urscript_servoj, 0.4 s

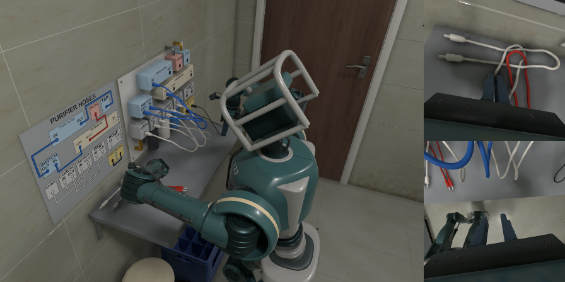R joints 124 92 -98 136 102 -102 37, 298 -343 1052, 16 2 -99, 15 -99 1, 28. L joints 95 -2 -122 78 59 -57 98, 575 -44 856, 61 0 -79, 0 -100 0, 5. Torso joints 375. Base. Camera -78 737 1763, 31 -77 -56, -92 -38 1
servoj([2.1728, 1.6079, -1.7110, 2.3692, 1.7888, -1.7755, 0.6393]) # right
rq_move(190) # right
servoj([1.6597, -0.0308, -2.1367, 1.3571, 1.0266, -0.9959, 1.7181]) # left
rq_move(244) # left
set_torso([0.375])
set_base([0.000, 0.000, 0.0000])

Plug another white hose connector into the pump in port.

servoj([2.1726, 1.6066, -1.7115, 2.3673, 1.7887, -1.7752, 0.6385]) # right
servoj([1.6600, -0.0300, -2.1346, 1.3538, 1.0312, -0.9937, 1.7118]) # left
rq_move(255) # left
set_base([0.000, 0.000, -0.0001])
